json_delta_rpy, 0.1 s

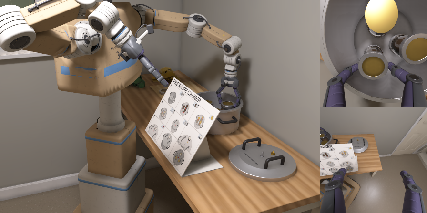R 344 -339 467, 62 26 -74, 47 -88 9, 126, tips 0 -74 146, 0 74 147. L 484 370 113, 0 0 -100, -96 28 0, 65, tips 0 40 146, 0 -41 147. Base. Camera 646 -1271 801, -28 87 -40, 95 31 1

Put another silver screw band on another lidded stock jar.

{"left": {"position": {"x": -0.3, "y": 0.1, "z": -2.1}, "rotation": {"roll": 0.0, "pitch": 0.1, "yaw": -0.5}, "grip": 0.40}}
